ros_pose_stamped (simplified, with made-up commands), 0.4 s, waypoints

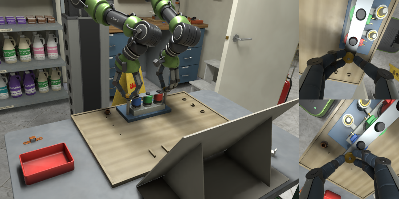R 611 -90 116, 4 4 -100, 67 74 5, 15, tips 0 -16 145, 12 15 146, -12 16 146. L 612 84 117, 0 0 -100, -99 -16 0, 15, tips 0 17 144, 12 -15 146, -12 -15 146. Base. Camera 1354 -480 523, -74 49 -45, 52 85 7
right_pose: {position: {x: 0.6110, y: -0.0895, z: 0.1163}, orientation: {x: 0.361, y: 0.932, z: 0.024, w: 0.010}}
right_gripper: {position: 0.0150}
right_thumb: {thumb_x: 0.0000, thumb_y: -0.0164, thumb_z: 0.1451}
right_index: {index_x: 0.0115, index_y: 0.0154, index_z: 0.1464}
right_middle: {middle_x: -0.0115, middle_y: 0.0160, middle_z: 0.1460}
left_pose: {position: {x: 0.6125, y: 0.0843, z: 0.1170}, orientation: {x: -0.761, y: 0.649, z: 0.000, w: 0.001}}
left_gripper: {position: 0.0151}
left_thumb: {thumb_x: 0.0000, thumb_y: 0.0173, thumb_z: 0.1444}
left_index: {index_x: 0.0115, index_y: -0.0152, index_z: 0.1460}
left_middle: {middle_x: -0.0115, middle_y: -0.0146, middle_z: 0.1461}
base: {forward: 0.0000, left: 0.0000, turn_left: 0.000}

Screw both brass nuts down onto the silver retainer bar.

right_pose: {position: {x: 0.6121, y: -0.0882, z: 0.1187}, orientation: {x: 0.361, y: 0.932, z: 0.026, w: 0.008}}
right_gripper: {position: 0.0014}
right_thumb: {thumb_x: 0.0000, thumb_y: -0.0149, thumb_z: 0.1446}
right_index: {index_x: 0.0115, index_y: 0.0144, index_z: 0.1459}
right_middle: {middle_x: -0.0115, middle_y: 0.0150, middle_z: 0.1455}
left_pose: {position: {x: 0.6123, y: 0.0840, z: 0.1192}, orientation: {x: -0.759, y: 0.651, z: 0.001, w: 0.002}}
left_gripper: {position: 0.0005}
left_thumb: {thumb_x: 0.0000, thumb_y: 0.0158, thumb_z: 0.1439}
left_index: {index_x: 0.0115, index_y: -0.0143, index_z: 0.1456}
left_middle: {middle_x: -0.0115, middle_y: -0.0137, middle_z: 0.1457}
base: {forward: -0.0001, left: -0.0003, turn_left: -0.001}
